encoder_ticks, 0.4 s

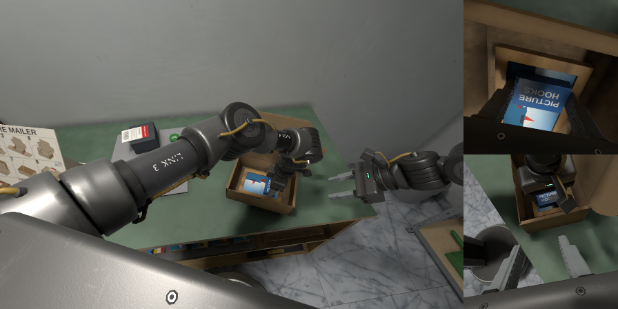R joints 76 55 -91 109 -48 11 56, 480 -211 980, 3 63 -77, 100 -5 0, 50. L joints 79 -23 -128 45 -67 12 71, 523 -37 834, 1 17 -99, -100 4 0, 69. Torso joints 825. Base. Head 15 52. Camera 123 19 1514, 59 16 -79, 26 -97 0
2908,2677,1013,3291,1501,2172,2682,50,2942,1783,591,2557,1281,2184,2861,69,825,0,0,2048,2219,2639

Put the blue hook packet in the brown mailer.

2907,2677,1013,3291,1501,2172,2682,50,2941,1781,589,2553,1282,2184,2860,84,825,0,0,2048,2219,2639
